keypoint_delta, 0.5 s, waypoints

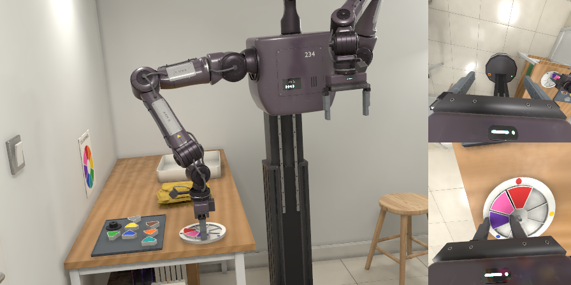R -89 653 1520, 0 100 0, -5 0 100, 43. L 376 276 1449, 0 100 0, -99 0 -16, 110. Base. Camera 678, -2 22 97, 100 8 0

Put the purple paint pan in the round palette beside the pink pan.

R500500500501501491500501507 L500500500499500500499500500 B500500500
